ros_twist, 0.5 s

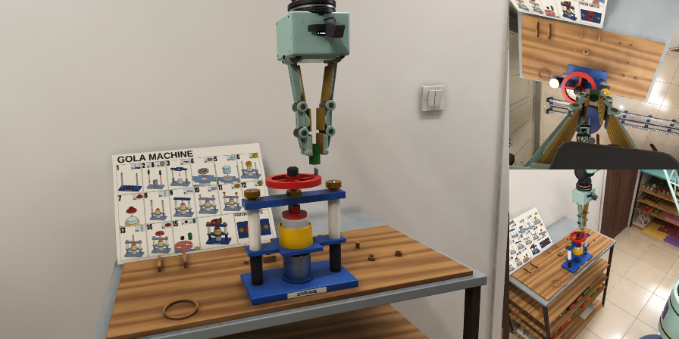R 777 -154 1181, -1 2 -100, -15 -99 -1, 20. Base. Camera 144 268 1270, 90 -41 -18, -42 -90 -6

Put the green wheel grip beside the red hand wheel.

twist: {linear: {x: -0.007, y: 0.000, z: -0.005}, angular: {x: 0.03, y: 0.02, z: 0.00}}
gripper: {position: 0.000}
cmd_vel: {linear: {x: 0.000, y: 0.000}, angular: {z: 0.000}}
